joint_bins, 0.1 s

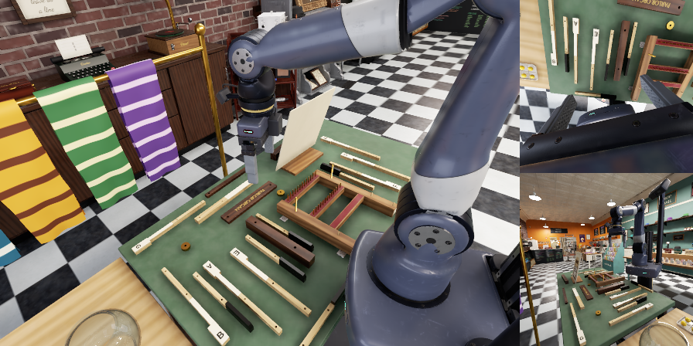R joints 9 8 97 0 76 -8, 394 -50 361, 0 0 -100, -1 -100 0, 105. Torso joints 575. Base. Camera 224 410 712, 28 -74 -61, -95 -31 -6

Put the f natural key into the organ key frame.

140 128 133 128 123 119 150 128 128 128 128
